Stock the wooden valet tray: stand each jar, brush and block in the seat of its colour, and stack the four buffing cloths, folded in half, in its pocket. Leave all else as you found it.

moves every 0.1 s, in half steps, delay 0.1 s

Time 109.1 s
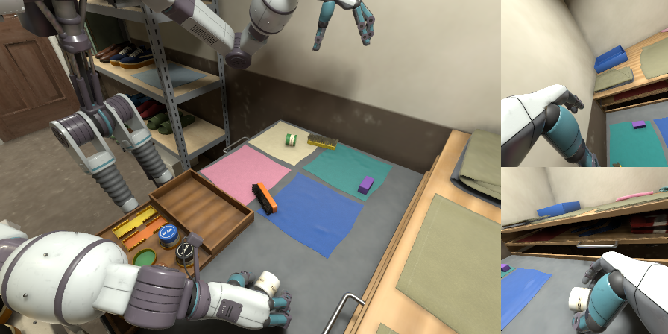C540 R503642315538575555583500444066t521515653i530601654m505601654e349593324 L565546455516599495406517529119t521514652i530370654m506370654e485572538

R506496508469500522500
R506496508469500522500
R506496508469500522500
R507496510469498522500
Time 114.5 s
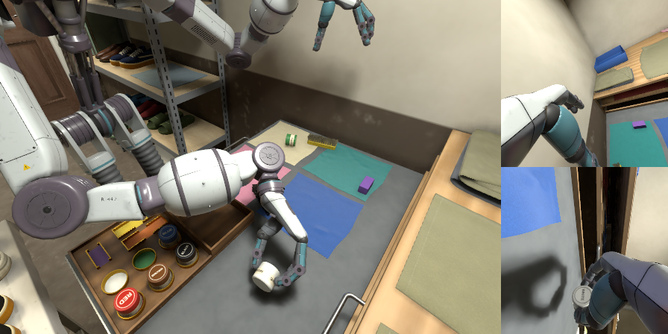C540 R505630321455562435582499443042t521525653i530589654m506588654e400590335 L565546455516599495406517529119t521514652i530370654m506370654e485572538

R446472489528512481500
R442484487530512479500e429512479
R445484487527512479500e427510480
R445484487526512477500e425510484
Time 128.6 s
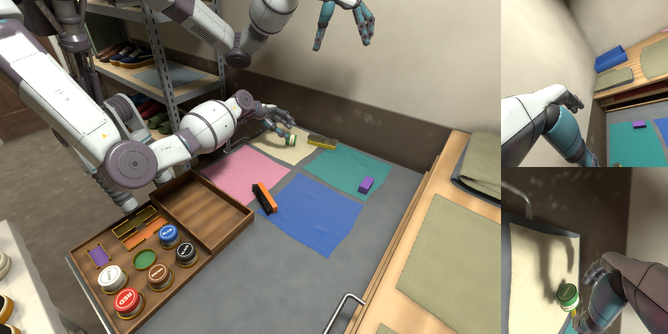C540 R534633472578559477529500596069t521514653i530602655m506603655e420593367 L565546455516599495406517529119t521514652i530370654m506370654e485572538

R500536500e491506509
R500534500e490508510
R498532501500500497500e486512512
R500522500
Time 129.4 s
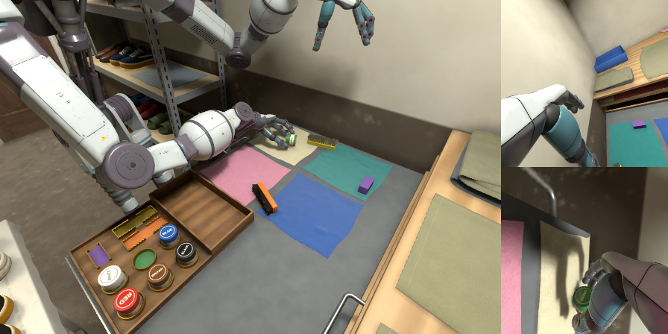C540 R534643473579557476529499596069t521514653i530602655m506603655e416596370 L565546455516599495406517529119t521514652i530370654m506370654e485572538

hold
Rt500504500i500498500m500497500
Rt500507500i500495500m500494500
hold
Rt500505500i500495500m500494500
Rt500503500i500495500m500494500
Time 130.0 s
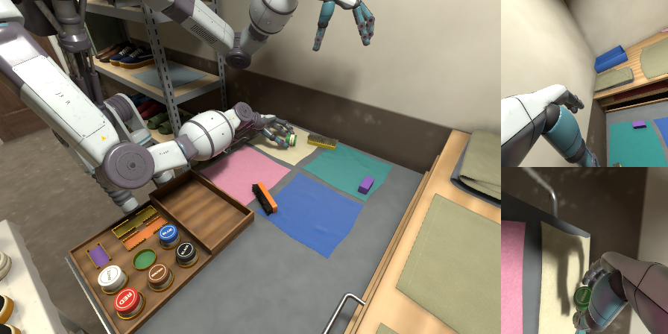C540 R534643473579557476529499596059t521519653i530598655m506598655e416596370 L565546455516599495406517529119t521514652i530370654m506370654e485572538

Rt500503500i500495500m500494500
Rt500503500i500495500m500494500
Rt500504500i500495500m500494500
Rt500504500i500495500m500494500
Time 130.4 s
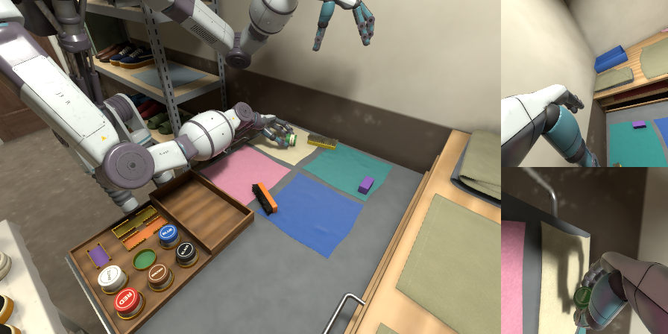C540 R534643473579557476529499596049t521523653i530593655m506591655e416596370 L565546455516599495406517529119t521514652i530370654m506370654e485572538

Rt500499500i500495500m500499499
Ri500494500
Rt500506499i500497499m500496499
Rt501515498i500495499m500494499
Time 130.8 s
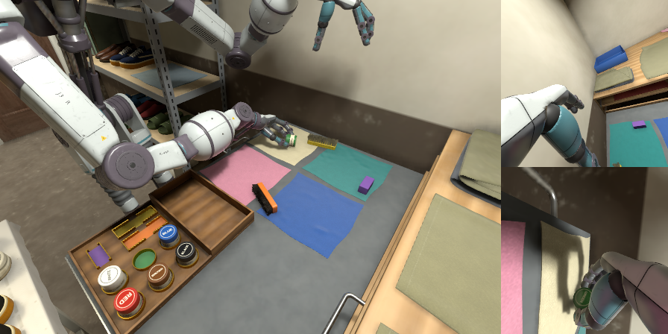C540 R534643473579557476529499596046t521522654i530587655m506588654e416596370 L565546455516599495406517529119t521514652i530370654m506370654e485572538

Rt502521497i500492498m500493499
Rt502520496i500490498
Ri500489497m501492497
Rt501519496
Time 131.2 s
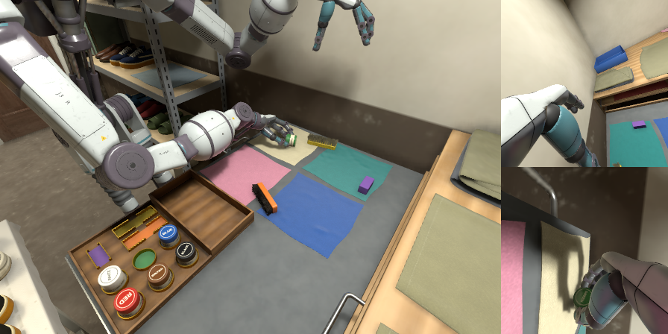C540 R534643472579557476529499596042t522525653i530587655m505587655e416596370 L565546455516599495406517529119t521514652i530370654m506370654e485572538

hold
Rm500492498
hold
R500494500
R500482500
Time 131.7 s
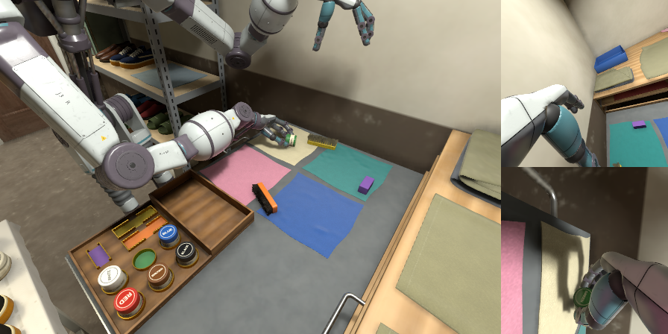C540 R534643473579557476529499596042t522525653i530587654m506587654e416596370 L565546455516599495406517529119t521514652i530370654m506370654e485572538

R500460500
R500436500
R494424487501506504500
R485422471503514508500
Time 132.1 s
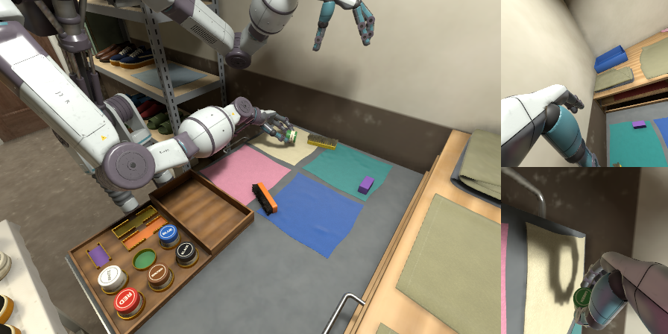C540 R534636472579557476529499596042t522525653i530587654m506587655e418595368 L565546455516599495406517529119t521514652i530370654m506370654e485572538

R474442452505524514500
R466468438506530515500e473512482
R462488429507532517500
R463492426510534518500
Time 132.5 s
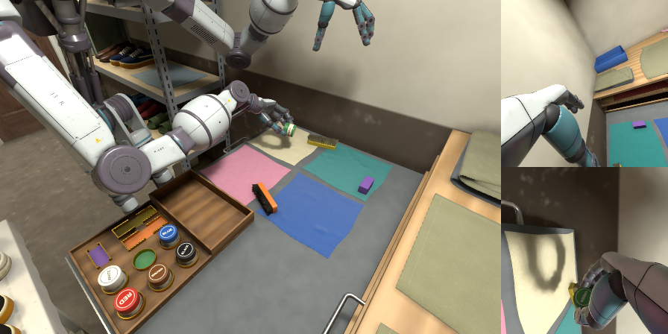C540 R529624464570564468542499591042t522525653i530587654m506587655e416594364 L565546455516599495406517529119t521514652i530370654m506370654e485572538

R463492426510534518500
R463492426510534518500
R463492426510534515500
R463492426512536514500
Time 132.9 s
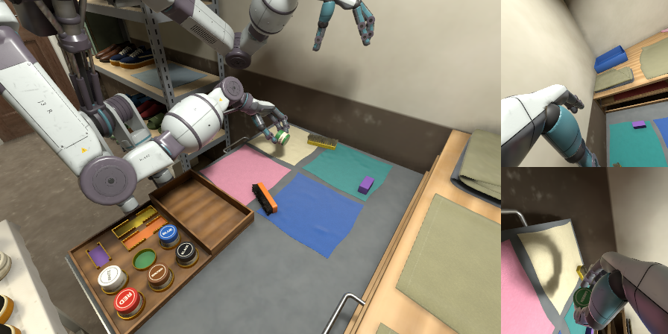C540 R521623448554574460561499579042t522525653i530587654m506587655e407598361 L565546455516599495406517529119t521514652i530370654m506370654e485572538

R462492424513536515500e459514490
R462492424513534515500e461512486
R463490423514534512500e458512485
R462496424515534511500e453514489
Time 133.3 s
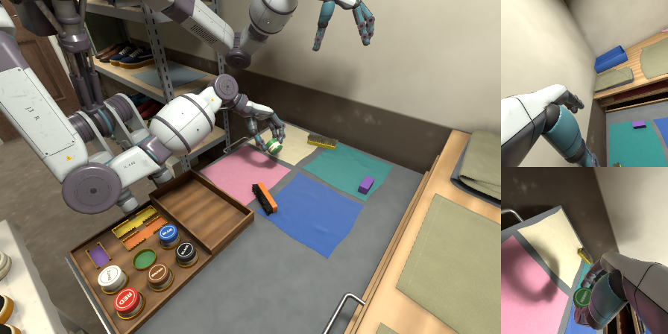C540 R513621433536583457577499563042t522525653i530587654m506587655e399601358 L565546455516599495406517529119t521514652i530370654m506370654e485572538

R462492424515534511500e453512489
R461492423515534511500e453510489
R462492421516534509500e452510487
R462494421517534507500e449508487
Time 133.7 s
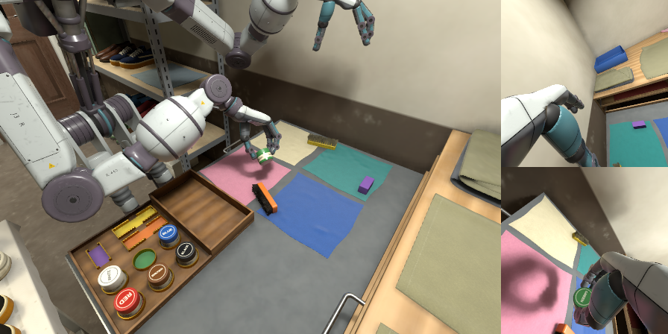C540 R505620418520590461590499544042t522525653i530587654m506587655e389604355 L565546455516599495406517529119t521514652i530370654m506370654e485572538

R461494423517534507500e448508488
R459492424517534507500e448506488
R457494428518534505500e444508490
R455494429519534503500e440508491
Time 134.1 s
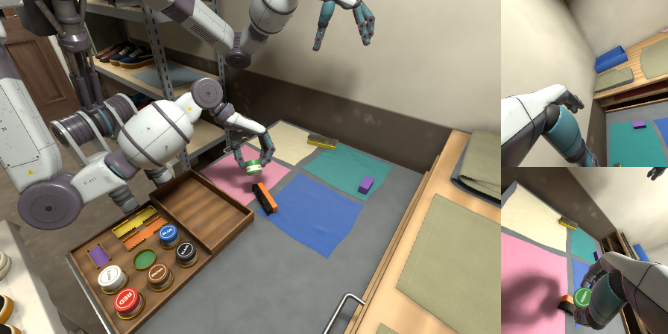C540 R496619403507595470597500522042t522525653i530587654m506587655e378605352 L565546455516599495406517529119t521514652i530370654m506370654e485572538

R453496433518534502500e437506493
R450496435518534502500
R449498441517532500500
R447498442519532499500
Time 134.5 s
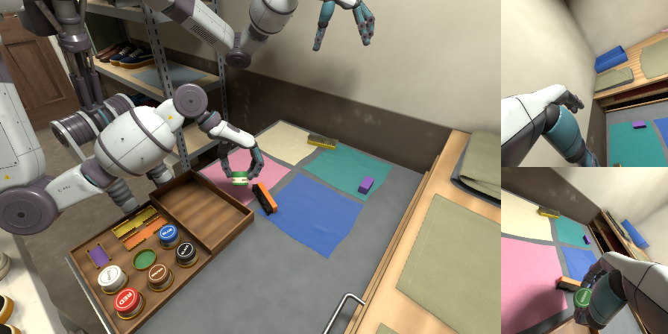C540 R487618390500599483600500499042t522525653i530587654m506587655e365606350 L565546455516599495406517529119t521514652i530370654m506370654e485572538

R445498443518532497500
R444498444518532497500
R443500447518532495500t500519496i499490498m501491497
R443500450518532495500
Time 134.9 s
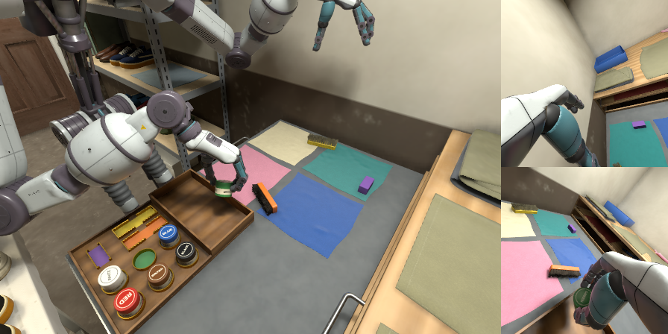C540 R476618379499600497597500477042t522525653i530587654m506587655e349607351 L565546455516599495406517529119t521514652i530370654m506370654e485572538

R440500449518534495500
R440498449517534493500e412488513
R440500449516532491500
R440502449515532490500
